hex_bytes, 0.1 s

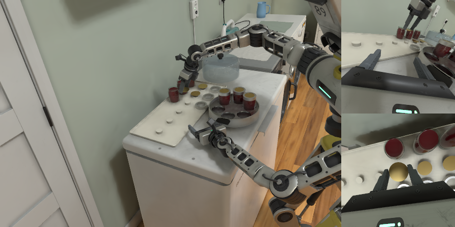R -3 673 1285, -32 93 19, 51 0 86, 50. L 56 722 1022, -40 9 91, 92 0 40, 90. Base. Camera 1619, -6 54 84, 99 10 0

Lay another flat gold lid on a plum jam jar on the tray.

8137FC7C7800800800A0C8008008008008008002E2800800800
